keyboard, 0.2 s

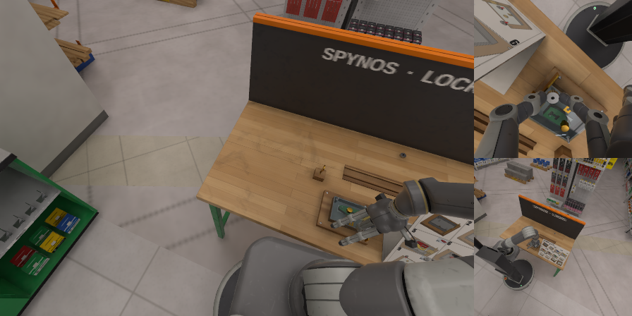R 473 810 225, 0 100 0, -97 0 -24, 21, tips 0 -24 176, 30 124 157, 0 21 178, -30 124 157. Base. Head 17 58. Camera 1736, 0 84 54, 100 0 0

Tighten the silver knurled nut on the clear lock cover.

> e2 x17 thumb 0 6 -2 index 0 -6 5 middle 0 -9 -3 ring 0 -6 5
